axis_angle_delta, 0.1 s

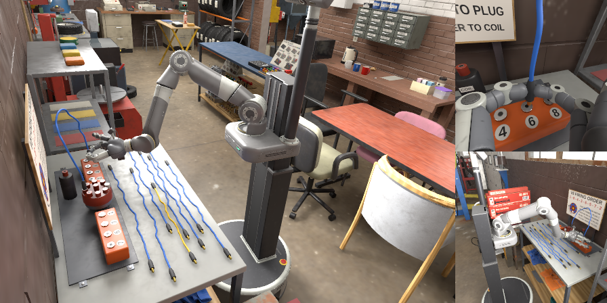R 794 -187 134, 94 -28 -21, -28 -96 -1, 8, tips 0 -18 156, 30 125 157, 0 14 159, -30 126 156. Base. Camera 764 1181 904, -39 -77 -50, -91 41 7

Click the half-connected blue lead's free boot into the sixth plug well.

position: 1.3 0.2 -1.3; rotation: -0.31 -0.65 -0.69 5.0; gripper: 0.0; thumb: 0.0 1.2 -0.7; index: 0.0 0.3 -0.3; middle: 0.0 -2.2 -1.3; ring: 0.0 -0.1 0.0
base: 0.0 0.0 0.0
